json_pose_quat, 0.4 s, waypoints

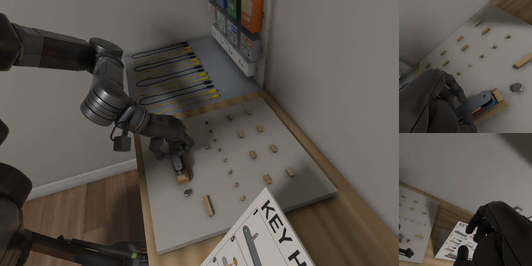R 298 46 563, 0 0 -100, 100 0 0, 11, tips 18 29 106, 17 65 108, 6 44 74, -10 40 66, -21 39 60. L 360 188 69, -1 0 -100, -96 -28 1, 6, tips 18 -32 107, 18 -60 108, 7 -45 63, -10 -43 56, -22 -42 50. Base. Camera 472 -204 533, -8 71 -70, 99 -1 -12
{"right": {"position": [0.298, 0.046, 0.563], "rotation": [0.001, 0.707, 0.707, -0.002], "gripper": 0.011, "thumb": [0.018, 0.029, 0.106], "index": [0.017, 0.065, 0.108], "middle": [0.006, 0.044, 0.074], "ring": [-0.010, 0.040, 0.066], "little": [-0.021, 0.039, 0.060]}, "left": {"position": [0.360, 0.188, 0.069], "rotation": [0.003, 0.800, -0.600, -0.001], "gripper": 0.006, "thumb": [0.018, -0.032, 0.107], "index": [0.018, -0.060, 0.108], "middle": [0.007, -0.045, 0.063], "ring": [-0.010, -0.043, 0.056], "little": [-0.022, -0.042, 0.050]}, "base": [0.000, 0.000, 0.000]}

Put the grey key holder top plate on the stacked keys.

{"right": {"thumb": [0.018, 0.028, 0.106], "middle": [0.006, 0.044, 0.075], "ring": [-0.010, 0.041, 0.066], "little": [-0.020, 0.039, 0.060]}, "left": {"position": [0.360, 0.187, 0.065], "rotation": [0.033, 0.801, -0.597, -0.027], "gripper": 0.000, "thumb": [0.018, -0.036, 0.104], "index": [0.019, -0.054, 0.105], "ring": [-0.011, -0.042, 0.056]}}
